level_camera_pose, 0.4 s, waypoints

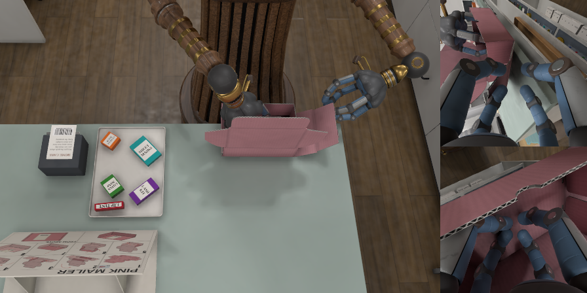R 153 1180 565, 40 91 -13, 39 -30 -87, 19, tips 0 -15 173, 23 0 178, 0 23 178, -17 1 175. L 405 1141 643, -85 43 -31, 5 64 77, 40, tips 0 30 179, 30 0 179, 0 -29 178, -30 0 179. Base. Camera 2040, 3 92 40, 100 -4 0
R538795391540591487539470413019t500500500i500500500m500500500r500500500 L601785411415543469505564577040t500500500i500500500m500500500r500500500 B500500500

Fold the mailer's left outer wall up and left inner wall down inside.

R538797391540591486539470413027t500491505i499500500m500499500r494499503 L597779407413549495530562572050t500505500i505500500m501491501r496500500
